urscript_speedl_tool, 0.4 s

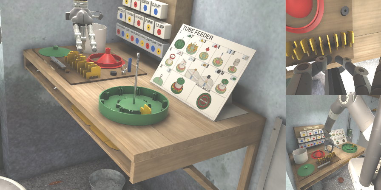R -234 467 1555, 5 99 -13, 36 -14 -92, 7, tips 0 -16 176, 30 124 157, 0 14 178, -30 124 157. Camera 1433, 4 40 92, 100 -10 0

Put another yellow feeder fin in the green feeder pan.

speedl(in_tool([0.007, -0.276, 0.010, -0.01, 0.05, -0.36]), a=5)
rq_move(243)
set_thumb([0.000, 0.000, 0.000])
set_index([0.000, 0.000, 0.000])
set_middle([0.000, 0.000, 0.000])
set_ring([0.000, 0.000, 0.000])
